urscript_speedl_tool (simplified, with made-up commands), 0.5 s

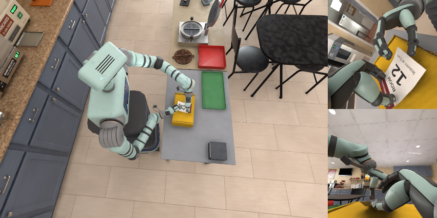R 74 1047 451, 70 29 66, 61 -72 -33, 26, tips 13 20 105, 18 58 106, 4 59 105. L 152 1073 445, 17 98 -3, 5 2 100, 42, tips 12 -12 104, 17 -67 105, 4 -67 105. Base. Camera 1171, -3 93 38, 100 3 0

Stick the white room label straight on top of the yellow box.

right: speedl(in_tool([-0.011, 0.036, -0.166, 0.00, 0.00, 0.00]), a=5)
right: rq_move(173)
right: set_thumb([0.000, 0.000, 0.000])
right: set_index([0.000, 0.000, 0.000])
right: set_middle([0.000, 0.000, 0.000])
left: speedl(in_tool([0.040, 0.003, -0.017, 0.00, 0.00, 0.00]), a=5)
left: rq_move(123)
left: set_thumb([0.000, 0.000, 0.000])
left: set_index([0.000, 0.000, 0.000])
left: set_middle([0.000, 0.000, 0.000])
set_base([0.000, 0.000, 0.000])
